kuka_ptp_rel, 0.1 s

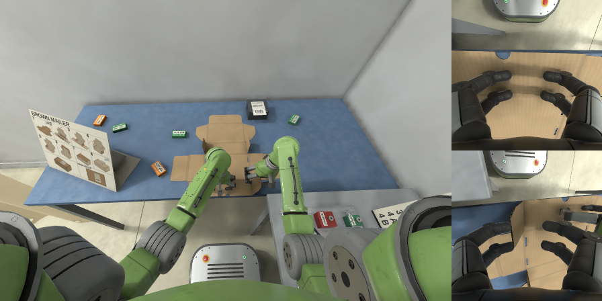R joints 3 -37 76 61 62 -128 -43, 412 -147 68, -3 28 -96, 2 96 28, 44, tips 18 -29 130, 18 31 130, -18 31 130, -18 -29 129. L joints -28 -22 65 49 36 -112 -26, 418 13 1, 1 0 -100, 1 100 0, 46, tips 19 31 131, 18 -30 130, -18 -31 131, -18 31 131. Torso joints 745. Base. Head -2 56. Camera 98 -4 780, 56 -2 -83, -3 -100 0

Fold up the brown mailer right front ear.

R: PTP_REL {A1 0.51, A2 2.85, A3 1.38, A4 -5.70, A5 4.40, A6 -3.24, A7 2.70}
R: GRIP(42.5)
L: GRIP(53.7)
L: SET_index({index_x 0.0, index_y -0.1, index_z -1.0})
